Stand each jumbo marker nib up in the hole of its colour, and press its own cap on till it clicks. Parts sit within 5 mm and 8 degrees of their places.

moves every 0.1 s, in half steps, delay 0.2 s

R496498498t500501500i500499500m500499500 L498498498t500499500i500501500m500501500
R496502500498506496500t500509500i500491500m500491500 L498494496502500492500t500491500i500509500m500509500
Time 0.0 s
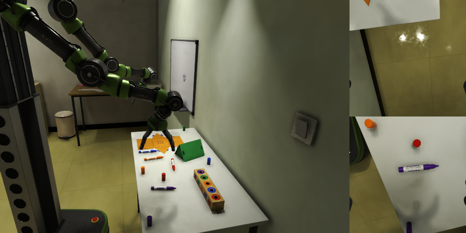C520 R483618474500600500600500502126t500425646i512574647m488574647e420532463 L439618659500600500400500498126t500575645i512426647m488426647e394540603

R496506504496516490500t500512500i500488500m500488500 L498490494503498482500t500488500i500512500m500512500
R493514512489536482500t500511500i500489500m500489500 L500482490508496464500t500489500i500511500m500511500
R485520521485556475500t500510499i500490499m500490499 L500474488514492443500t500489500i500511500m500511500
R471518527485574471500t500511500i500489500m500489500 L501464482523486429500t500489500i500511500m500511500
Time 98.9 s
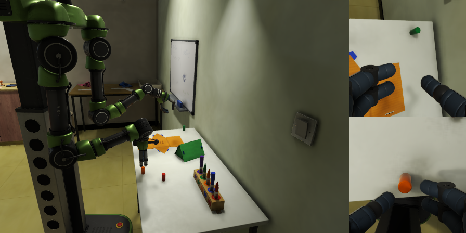C520 R461654500500600500524500403029t500476645i512522646m488523647e392608439 L493618619540584536590457500029t500524645i512478646m488478646e390608550

R494538508
R496542506
R496540504500500500500
R498536500
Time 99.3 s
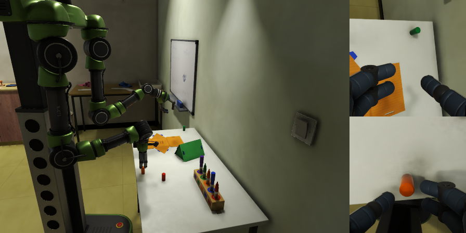C520 R461659501499600499523499403029t500476645i512522646m488523647e392608439 L493618619540584536590457500029t500524645i512478646m488478646e390608550

R498524500
R498512498
hold
hold
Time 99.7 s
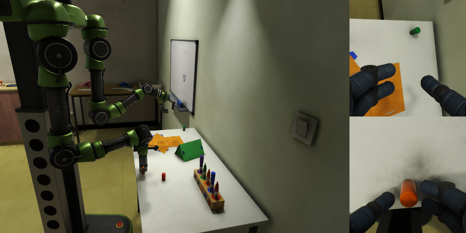C520 R461664502499600499523500403029t500476645i512522646m488523647e392608439 L493618619540584536590457500029t500524645i512478646m488478646e390608550

hold
Rt500504500i500497500m500496500
Ri500496500m500495500
Rt500505500m500495500
Rt500504500i500496500m500495500
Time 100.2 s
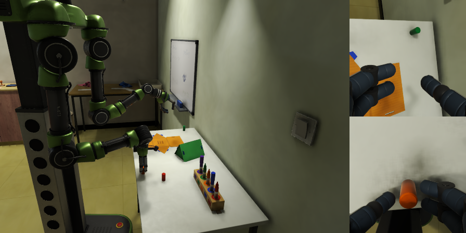C520 R461664502500600500523500403024t500479645i512521646m488520647e392608439 L493618619540584536590457500029t500524645i512478646m488478646e390608550

Rt500504500i500496500m500495500
Rt500504500i500496500m500495500
Rt500504500i500496500m500495500
Rt500504500i500496500m500495500
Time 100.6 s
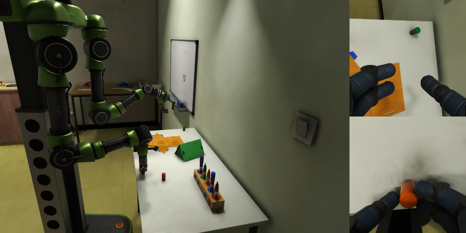C520 R461664502500600500523500403015t500484645i512516646m488515647e392608439 L493618619540584536590457500029t500524645i512478646m488478646e390608550

Rt500499500i500501500m500495500
Rt500505498i500497499m500496498
Rt500516492i500488495m500489494
Rt500522490i500484494m500486493
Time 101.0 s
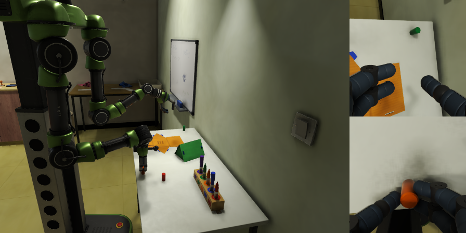C520 R461664502500600500523500403012t500484646i512515646m488511647e392608439 L493618619540584536590457500029t500524645i512478646m488478646e390608550

R498496500t500519491i500485494
R500482500i500484494m500486494
R508462496i500483493m500485494
R536444485500504500500t500518491m500485493
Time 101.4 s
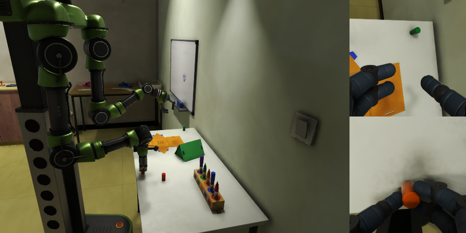C520 R461663502500600500523500403007t500488644i512515646m488511646e392608439 L493618619540584536590457500029t500524645i512478646m488478646e390608550

R569434472498508500500i500482492
R605434456498510500500t500519491m500484493
R626440448496512500500i500481492
R640444441496512498500t500520490m500483492
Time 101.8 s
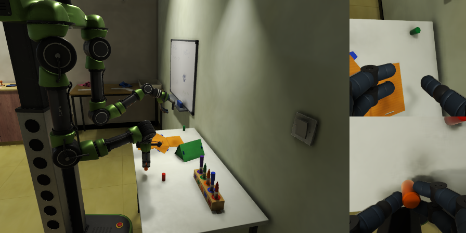C520 R469654498499600499520499402007t500488644i512514646m488511646e397608443 L493618619540584536590457500029t500524645i512478646m488478646e390608550

R644446439496512498500i500481491
R646446439496512498500t500523488i500478490m500481491
R644446439496512498500t500524487i500477489m500480490
R644448439496514498500
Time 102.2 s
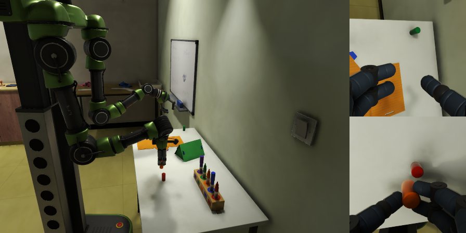C520 R492646489500600498514498401007t500488644i512514646m488510646e414607448 L494618619540584536590457500029t500524645i512478646m488478646e390608550

R644448439496514498500
R646448439496514498500
R646446439496512498500
R642446439496512498500
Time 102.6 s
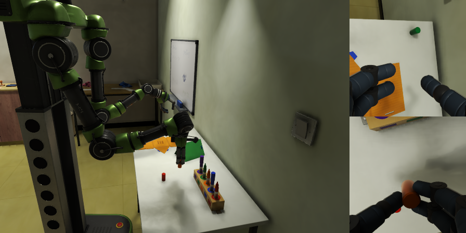C520 R516638480500600496506496400007t500488644i512514646m488510646e434601450 L493618619540584536590457500029t500524645i512478646m488478646e390608550

R636448441496512498500
R610458452496510498500
R583468465498508498500
R547480478
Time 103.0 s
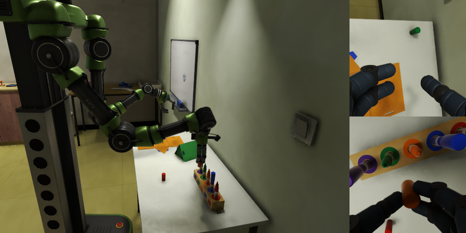C520 R535631472499600494500494400007t500488644i512514646m488510646e449593449 L494618619540584536590457500029t500524645i512478646m488478646e390608550

hold
hold
hold
hold
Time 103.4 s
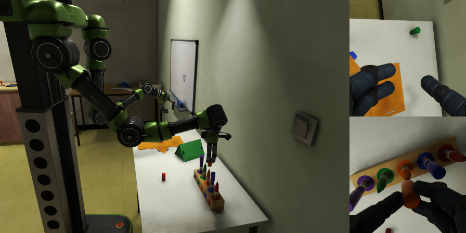C520 R544628468500600493498493400007t500488644i512514646m488510646e459586448 L493618619540584536590457500029t500524645i512478646m488478646e390608550

R498512500498500498500
R496528502496500498500
R496540502
R496544502
R498544500
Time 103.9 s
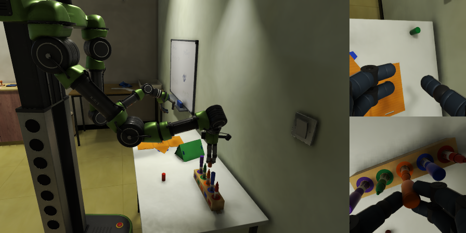C520 R544630468500600492498492400007t500488644i512514646m488510646e458587448 L493618619540584536590457500029t500524645i512478646m488478646e390608550

R498544500
R498540498
R498536498
R498532498
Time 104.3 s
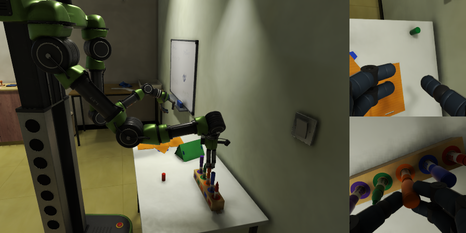C520 R544637468500600492497492400007t500488644i512514646m488510646e457588448 L493618619540584536590457500029t500524645i512478646m488478646e390608550

R496532498t500522488i500476488
hold
R498524498t500524487i500479491
R498500498
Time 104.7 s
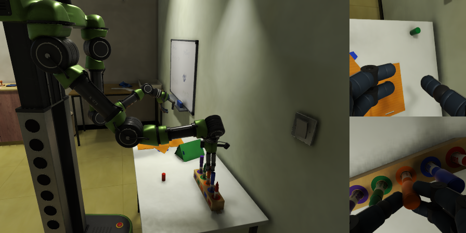C520 R544640469501600492497492400006t500489643i512514646m488510645e457587448 L493618619540584536590457500029t500524645i512478646m488478646e390608550

R498478498
R498474498500500502500
R498476498
hold
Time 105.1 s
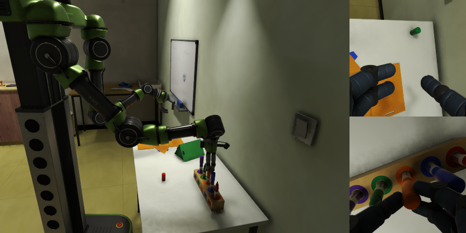C520 R544639468500600491498491400006t500489643i512515646m488510645e457588448 L494618619540584536590457500029t500524645i512478646m488478646e390608550

hold
hold
hold
hold
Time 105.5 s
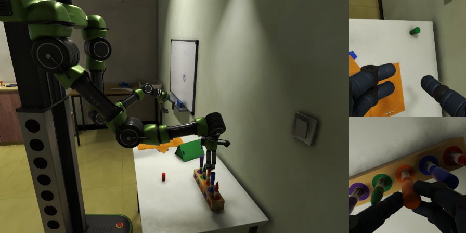C520 R544637468500600491498491400006t500489643i512515646m488510645e457588448 L493618619540584536590457500029t500524645i512478646m488478646e390608550

R498510500
R498520500
R496520500
hold
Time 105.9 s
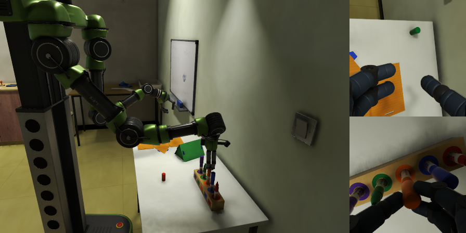C520 R544637468500600491497491400006t500489643i512515646m488510645e457588448 L494618619540584536590457500029t500524645i512478646m488478646e390608550

hold
R498500498
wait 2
Rt500512495i500488496m500490496
Rt500499500i500499500m500499500
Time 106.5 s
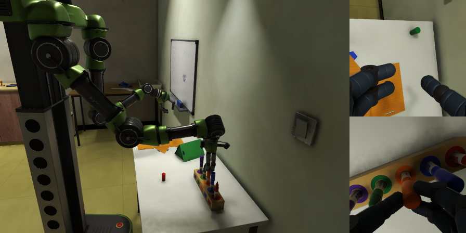C520 R544640468500600491498491400007t500489643i512515646m488510645e457588448 L493618619540584536590457500029t500524645i512478646m488478646e390608550

Rt500499500i500501500m500501500
Rt500498500i500503500m500502500
Rt500498500i500504500m500504500
Rt500493500i500506500m500509500
Rt500491501i500506499m500511500
Ri500503500m500508501
